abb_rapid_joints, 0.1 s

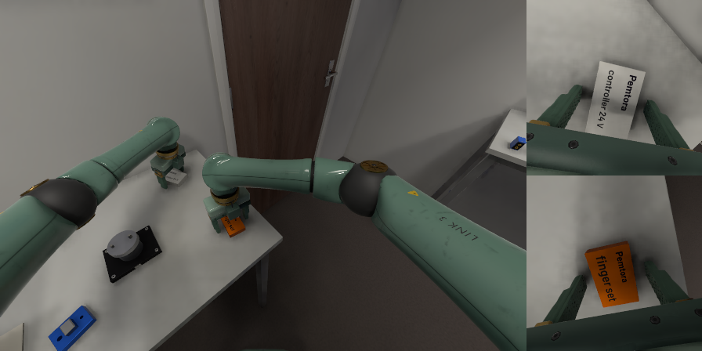R joints 81 -7 -95 69 106 -98 76, 449 94 14, 1 0 -100, 52 -86 0, 80. L joints 73 24 -62 45 81 -104 121, 637 333 15, 9 22 -97, 94 -33 1, 85. Torso joints 352. Base. Head 0 45. Camera 143 0 511, 71 0 -70, 0 -100 0
T_ROB_R: MoveAbsJ [81.0,-6.6,-94.6,68.6,106.5,-98.2,75.8], vmax, fine, tool0;
T_ROB_R: g_MoveTo 80.0;
T_ROB_L: MoveAbsJ [72.7,23.9,-61.8,45.1,81.2,-103.7,120.6], vmax, fine, tool0;
T_ROB_L: g_MoveTo 85.0;
Set_torso [352.0];
Set_base [0.0,0.0,0.0];
Set_head [0.1,44.8];

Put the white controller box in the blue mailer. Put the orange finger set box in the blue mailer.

T_ROB_R: MoveAbsJ [81.0,-6.6,-94.6,68.7,106.4,-98.2,75.8], vmax, fine, tool0;
T_ROB_R: g_MoveTo 40.0;
T_ROB_L: MoveAbsJ [72.6,23.9,-61.8,45.2,81.2,-103.7,120.6], vmax, fine, tool0;
T_ROB_L: g_MoveTo 45.0;
Set_base [0.1,0.1,0.0];
